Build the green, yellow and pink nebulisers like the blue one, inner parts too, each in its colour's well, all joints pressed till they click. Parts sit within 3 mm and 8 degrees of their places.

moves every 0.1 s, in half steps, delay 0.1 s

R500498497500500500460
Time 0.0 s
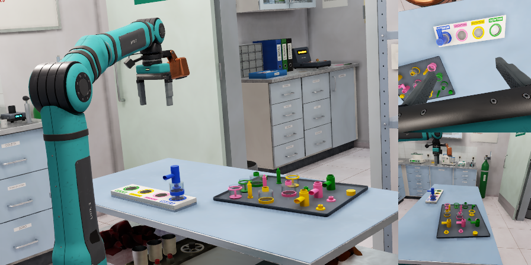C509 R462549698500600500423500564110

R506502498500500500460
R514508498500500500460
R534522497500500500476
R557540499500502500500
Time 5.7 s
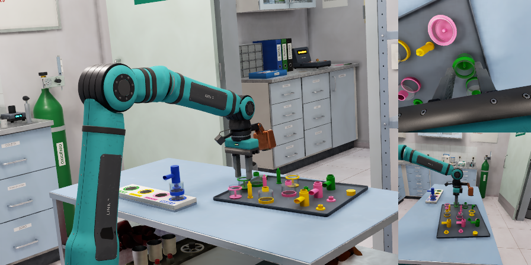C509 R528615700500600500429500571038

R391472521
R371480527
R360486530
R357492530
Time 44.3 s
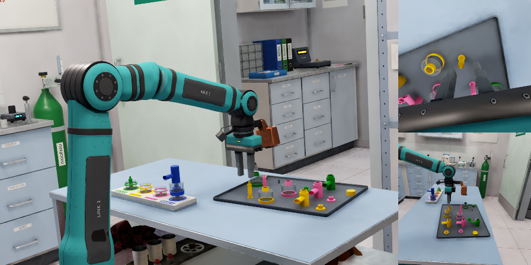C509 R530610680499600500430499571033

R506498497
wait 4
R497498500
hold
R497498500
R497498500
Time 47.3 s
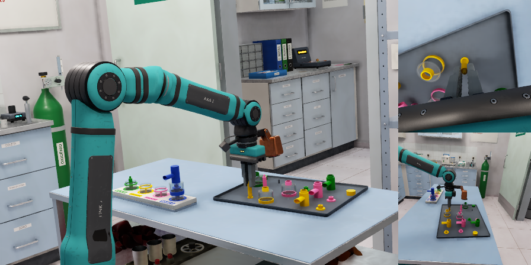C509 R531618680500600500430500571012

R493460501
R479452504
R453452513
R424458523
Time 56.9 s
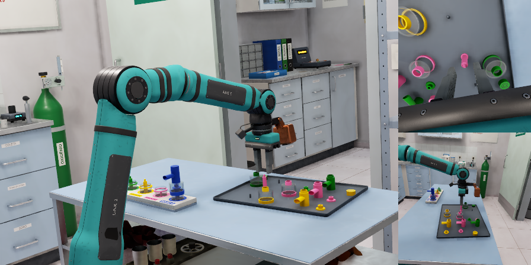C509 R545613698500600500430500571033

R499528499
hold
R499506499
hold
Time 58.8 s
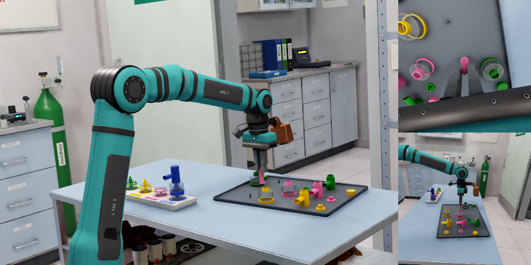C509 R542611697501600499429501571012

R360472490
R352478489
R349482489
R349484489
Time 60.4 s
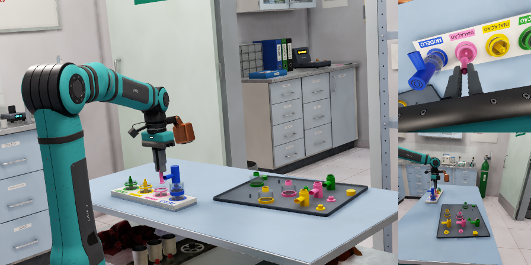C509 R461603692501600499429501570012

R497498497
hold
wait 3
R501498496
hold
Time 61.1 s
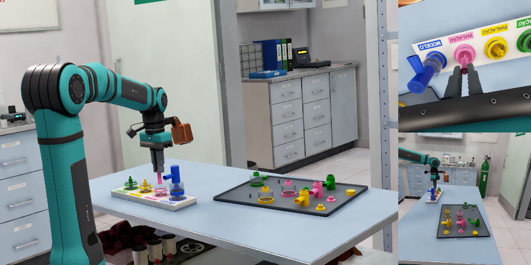C509 R460603692500600499429501570012

hold
hold
hold
R500508500
R500520500
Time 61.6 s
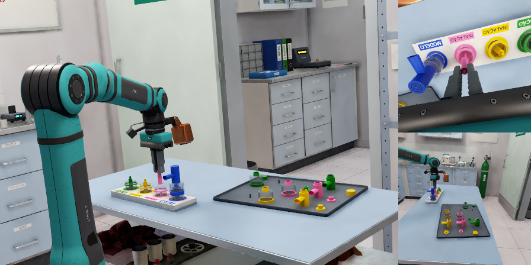C509 R460604692500600499429501570012

R500534500
R500542500
R500544497
R500542497
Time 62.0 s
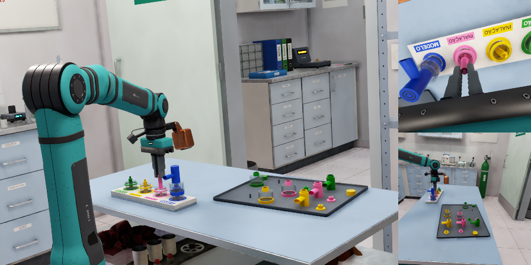C509 R460609692500600499429501570012

R500536497
R500530497
R499520499
hold
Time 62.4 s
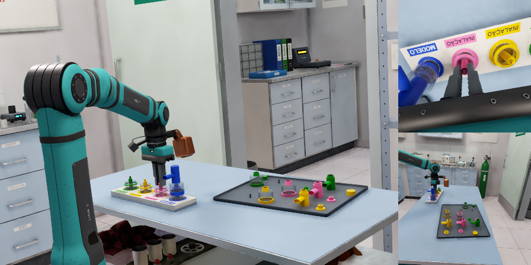C509 R460615692500600499429501570012

hold
hold
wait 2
R500500497501500501513
hold
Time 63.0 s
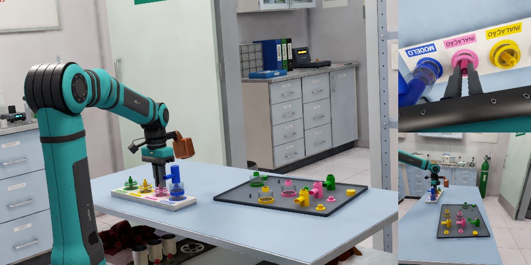C509 R460616692501600499429501570012

hold
hold
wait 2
R499484499
R501472499
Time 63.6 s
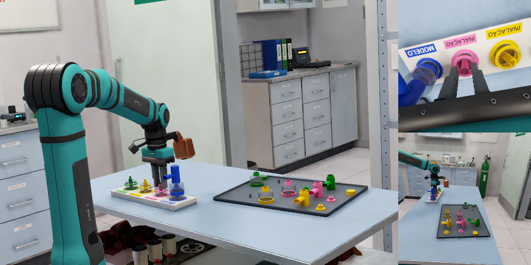C509 R460616692500600500429500570025

R511452503
R528442506
R561444516
R592456522500500500509
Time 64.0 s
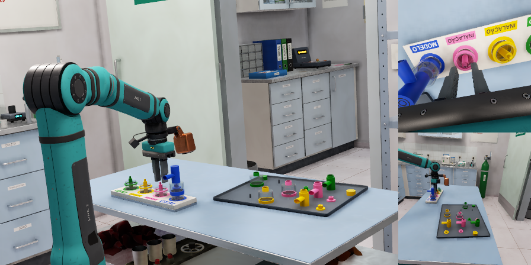C509 R461610693500600500429500570025

R622472526
R636482526
R643490522
R646496519
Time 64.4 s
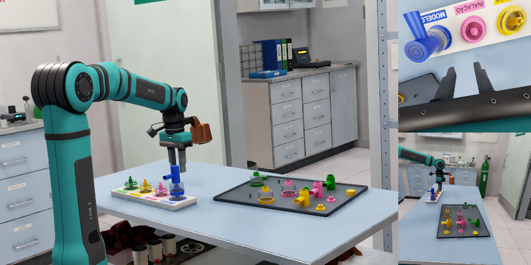C509 R478605697499600500429500570034

R647502515
R647504509
R646506505
R647506501
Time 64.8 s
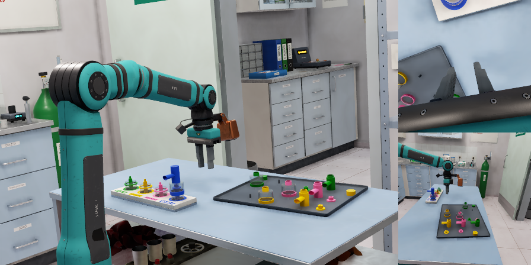C509 R501605700499600500429500570034

R647508495
R647508489
R646508485
R647508481
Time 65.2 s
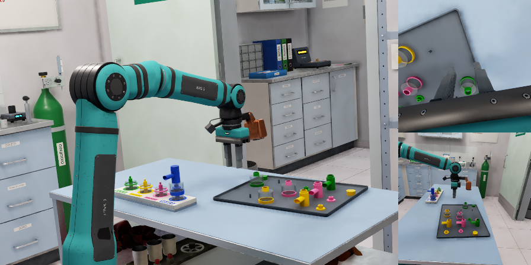C509 R524606700499600500429499570034

R646508477
R643508471
R643508465
R640508463
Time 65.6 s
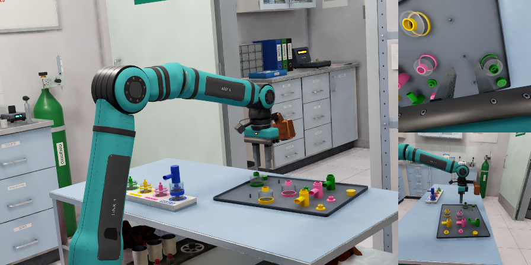C509 R547608696499600500429499570034

R633506461
R618506462
R592504468
R564502476
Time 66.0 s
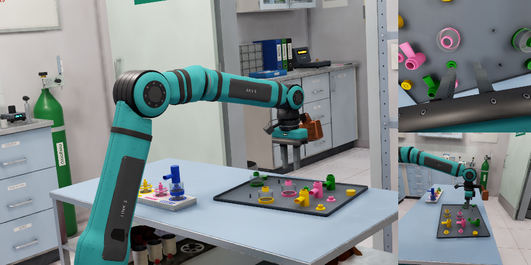C509 R569609691499600500429499570034

R535500485
hold
hold
hold
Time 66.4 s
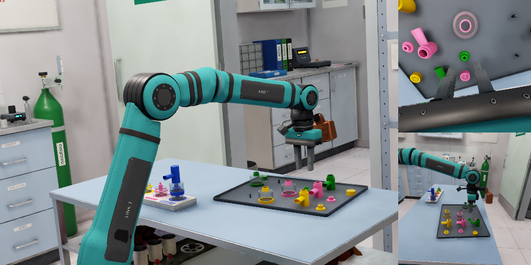C509 R577610688500600500429500570034

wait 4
R496496501
hold
hold
hold
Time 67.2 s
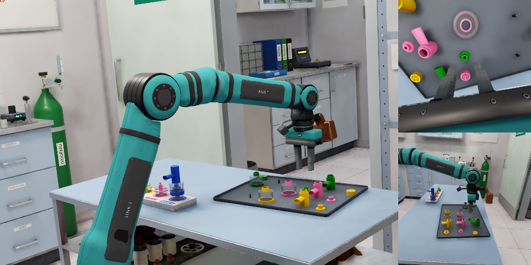C509 R577610688500600500429500570034

hold
R497506500
R497520500
R497540500
R499558501
R500566500
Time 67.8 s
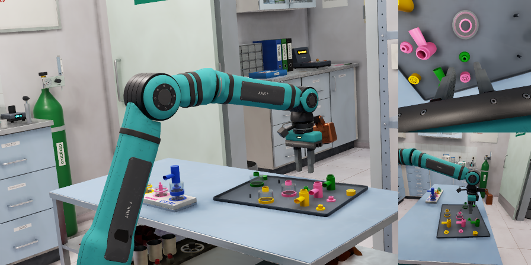C509 R577613688500600500429500570034

R499566499
R499552499
R496536499
R497518500
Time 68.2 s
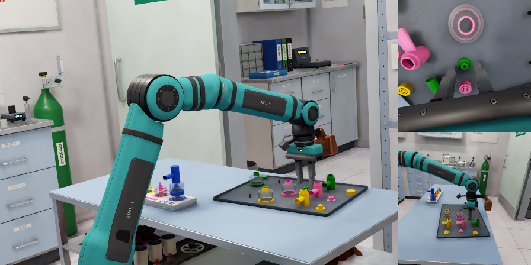C509 R577623688500600500429500570034

R497508500
hold
hold
hold
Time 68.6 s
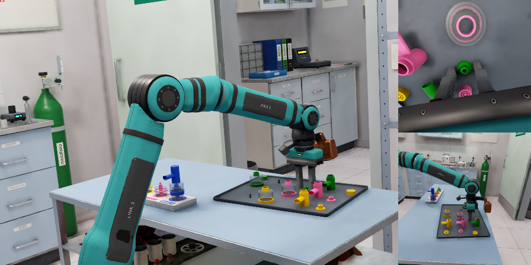C509 R577626688500600500429500570034

hold
R497496500500500500475
hold
hold
hold
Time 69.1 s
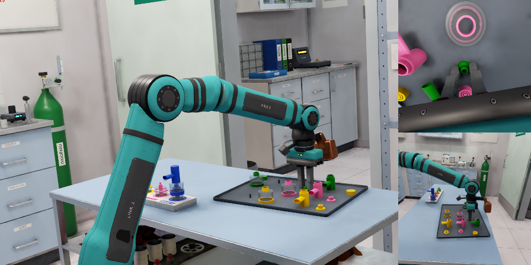C509 R577626688500600500429500570012

R499498499
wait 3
R497484500
R493470501
R474452511
R452442522
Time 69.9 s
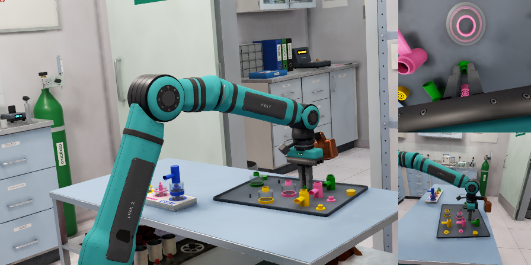C509 R577625688500600500429500570012

R418442539
R392448550
R374460557
R364470559
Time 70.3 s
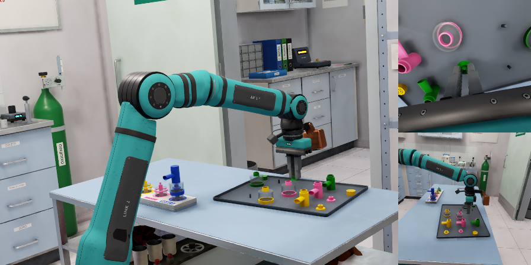C509 R567616693500600500429500570012

R360478557
R357482554
R355484550
R354486549
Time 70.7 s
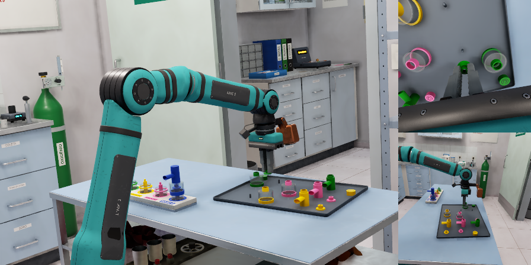C509 R546613702500600500429500570012

R354486546
R353488542
R353488539
R351488535
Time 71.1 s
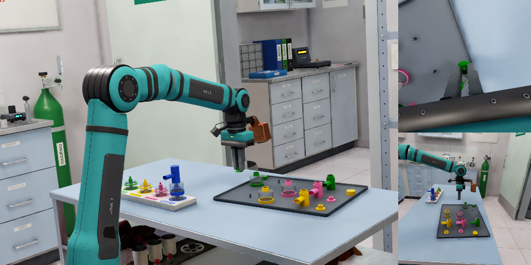C509 R523611710500600500429500570012

R350488533
R350488530
R349490526
R350490522
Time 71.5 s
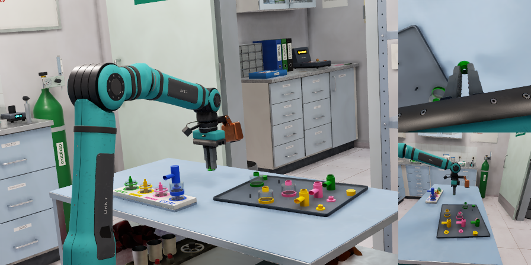C509 R499609716500600500429500570012

R349488518
R350488516
R349488512
R349490509
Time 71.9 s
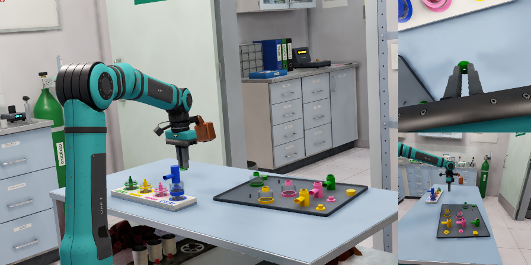C509 R476608719500600500429500570012

R349490506
R349492504
R356494499
R368496498
